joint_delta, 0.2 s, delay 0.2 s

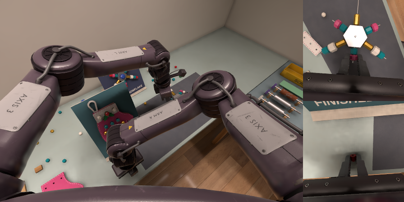R joints 76 -12 -120 91 -63 -15 -24, 262 94 813, 0 0 -100, 62 -79 0, 13. L joints 85 2 -106 57 -60 10 -113, 565 -67 917, 4 -25 -97, -99 -14 0, 17. Torso joints 807. Base. Head 2 54. Camera 130 2 1507, 58 2 -82, 3 -100 0

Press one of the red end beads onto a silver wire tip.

R500500500500500500500487 L500499500499501499500515 B500500500
